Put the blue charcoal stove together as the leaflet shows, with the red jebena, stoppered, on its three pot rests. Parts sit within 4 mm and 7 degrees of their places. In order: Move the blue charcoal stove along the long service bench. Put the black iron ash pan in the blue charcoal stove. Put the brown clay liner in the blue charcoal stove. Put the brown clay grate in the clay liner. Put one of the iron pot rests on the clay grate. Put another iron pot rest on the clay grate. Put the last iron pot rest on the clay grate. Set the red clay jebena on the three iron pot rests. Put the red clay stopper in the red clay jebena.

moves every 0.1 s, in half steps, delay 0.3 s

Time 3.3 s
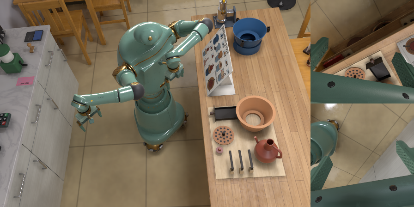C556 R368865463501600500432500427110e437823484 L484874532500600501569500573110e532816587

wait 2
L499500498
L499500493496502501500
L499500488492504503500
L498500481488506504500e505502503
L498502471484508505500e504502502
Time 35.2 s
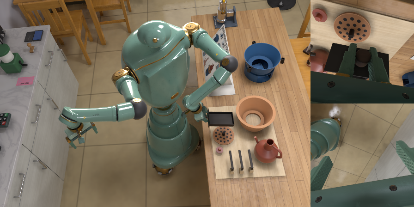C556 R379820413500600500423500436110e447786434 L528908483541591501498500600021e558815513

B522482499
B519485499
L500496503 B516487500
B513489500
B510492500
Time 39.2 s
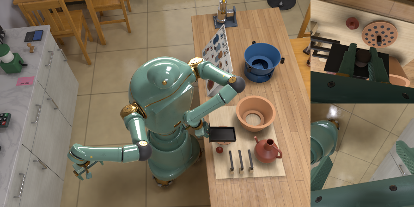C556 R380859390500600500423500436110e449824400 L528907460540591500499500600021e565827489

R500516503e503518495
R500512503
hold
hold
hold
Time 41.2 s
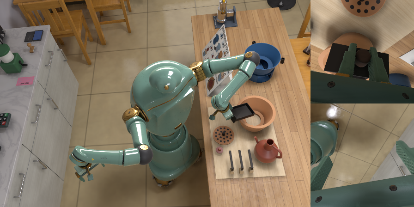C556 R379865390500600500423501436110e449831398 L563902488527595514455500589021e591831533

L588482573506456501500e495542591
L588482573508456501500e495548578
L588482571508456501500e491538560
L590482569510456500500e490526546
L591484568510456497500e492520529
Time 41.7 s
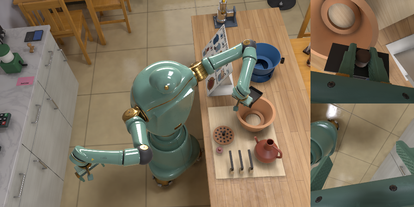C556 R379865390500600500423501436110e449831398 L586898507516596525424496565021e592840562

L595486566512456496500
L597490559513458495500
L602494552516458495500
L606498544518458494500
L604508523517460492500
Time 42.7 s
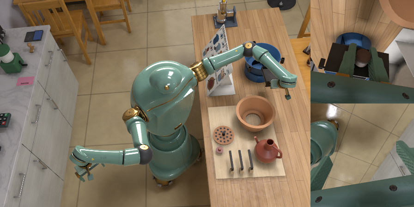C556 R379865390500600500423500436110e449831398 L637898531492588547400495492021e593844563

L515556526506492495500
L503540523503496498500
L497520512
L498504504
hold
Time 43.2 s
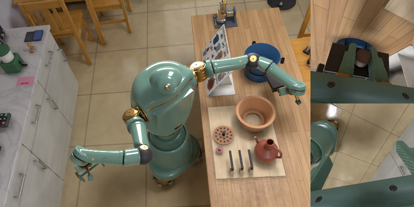C556 R380865390500600500423500436110e449831398 L648914534487584552403500476021e597853548

hold
L500518500504500502500
L500540500
L499566506507500502500
L499580511507500502500
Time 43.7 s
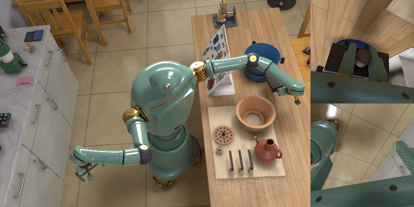C556 R379865390500600500423500436110e449831398 L647916535487584552403501475021e598854549

L498586520507500502500
L495582532507500502500
L488564550
L482540565504500502500
L478518573
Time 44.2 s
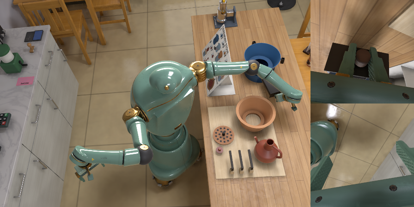C556 R380865390500600500423500436110e449831398 L647936538485582556403499475021e598864545

L479508577
L481502573
L484500564
L484498551
L486498544503500500500
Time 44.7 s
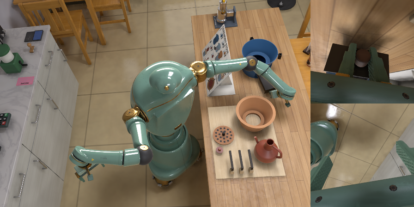C556 R379865390500600500423500436110e449831398 L643944554485580558403499475021e597868556

L488498540
L492498535
L491498530
L490498526
L493498523
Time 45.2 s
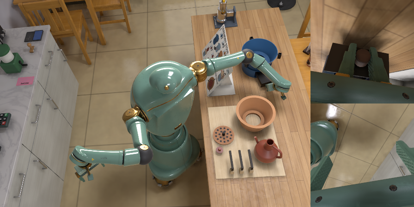C556 R380865390500600500423500436110e449831398 L640945567485580558403499475021e594867569

L493498521
L495498514
hold
L500496500
hold
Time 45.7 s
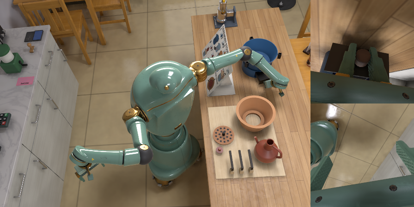C556 R380865390500600500423500436110e449831398 L638945573485580558403499475021e592867574

hold
hold
L491494505
L485490510500500500500
L483488514
L485490510
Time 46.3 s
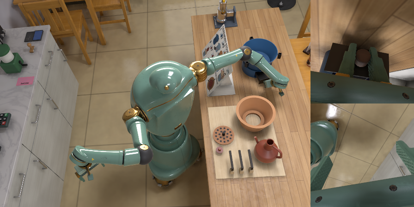C556 R379865390500600500423500436110e449831398 L638945573484580558403499475021e591867575

L487494505
L491496502501496502500
hold
hold
L493498511
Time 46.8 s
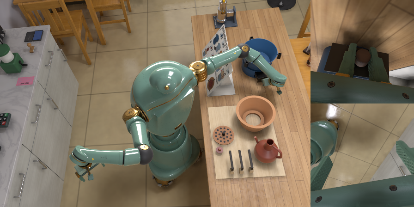C556 R380865390500600500423500436110e449831398 L636943575486581557403499477021e589866580

L493500521
L490506526
L490512526
L490512523500498500500
L490508523497498500500
L490504520
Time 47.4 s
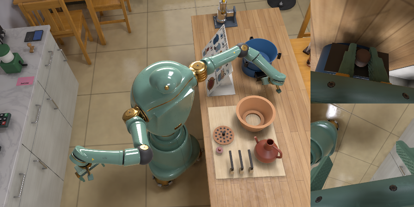C556 R380865390500600500423500436110e449831398 L635944578485581557403499476021e588867582

L491502517
L493500513
L493498511500496500500
hold
L494496502501498502500
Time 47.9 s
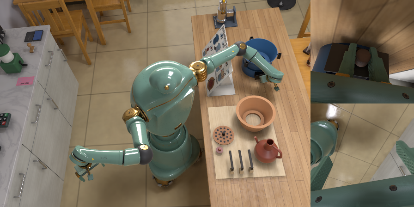C556 R380865390500600500423500436110e449831398 L634946584486582556403499477021e585867586

L496498501
hold
L497496502
L499494508
L503492513
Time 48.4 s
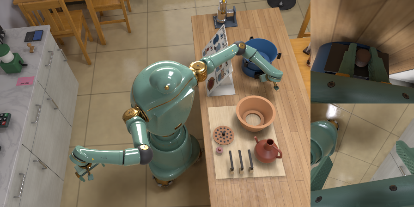C556 R380865390500600500423500436110e449831398 L633946585486582555403499476021e585867587

L504500515
L501510514
L499512511
L496506511
L496502511500500500500
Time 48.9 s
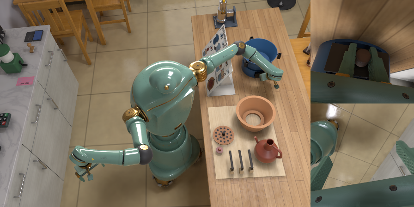C556 R379865390500600500423500436110e449831398 L634946587485582555403499475021e584867587

L497500510
L498498504
hold
hold
hold
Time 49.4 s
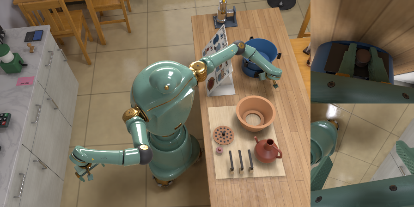C556 R379865390500600500423500436110e449831398 L633948590485583554403499475021e584868588

hold
L498496501
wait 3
L501490494503498500500
L503484490
L505482483506498501500
L506486482506500501500
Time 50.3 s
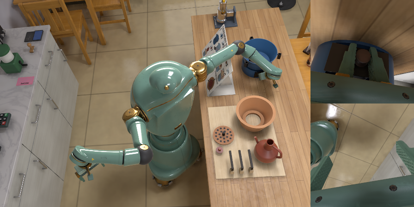C556 R380865390500600500423500436110e449831398 L633948590485583554403499476021e584868588

L506490482506500501500
L503494488
L501496492
hold
hold
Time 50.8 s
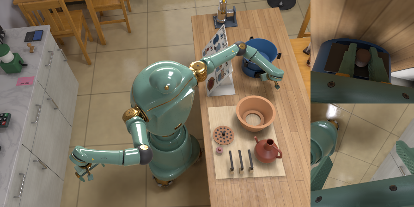C556 R380865390500600500423500436110e449831398 L635945586484581557403499474021e585867586

hold
L497502510
L496508518
L496512521
L495514517500502500500
L494512515
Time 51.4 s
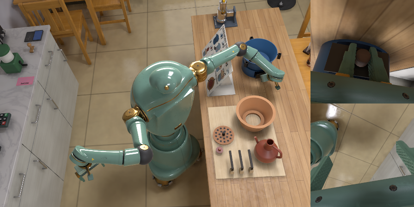C556 R379865390500600500423500436110e449831398 L635945586484581557403499474021e586867585

L495506514
L497500512
L497498510
L498498507
hold
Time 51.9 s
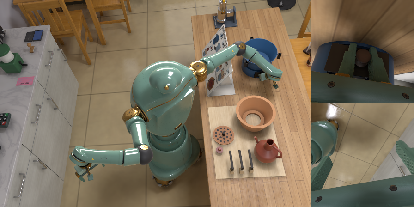C556 R379865390500600500423500436110e449831398 L634949590485581557403499475021e585868587

hold
L500498503500500500524
L498496501
L500492497
L501488492
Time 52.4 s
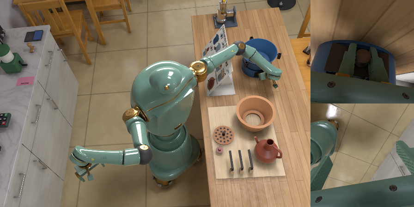C556 R379865390500600500423500436110e449831398 L633949591485581556403499476024e584868587

L505478483
L506464475
L507446467
L508436465
L506440478
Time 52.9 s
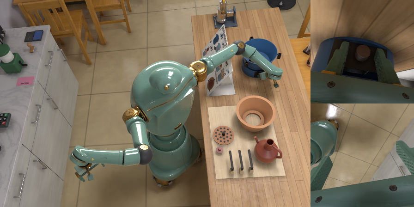C556 R379865390500600500423500436110e449831398 L634945589485581556403499476045e584868588

L501452492
L498474501
L500490503
hold
hold
